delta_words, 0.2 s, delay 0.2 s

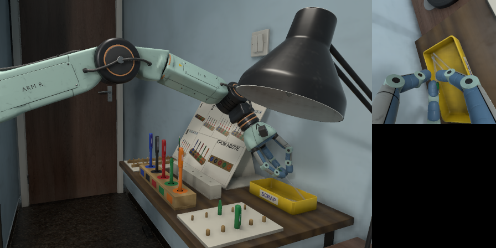R 272 222 740, 55 76 -34, -64 65 40, 9, tips 0 -14 146, 10 6 146, -11 5 146. Base. Camera 309, 0 13 99, 100 -2 0

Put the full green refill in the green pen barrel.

R right 0 open 14t500493500i507504500m493504500
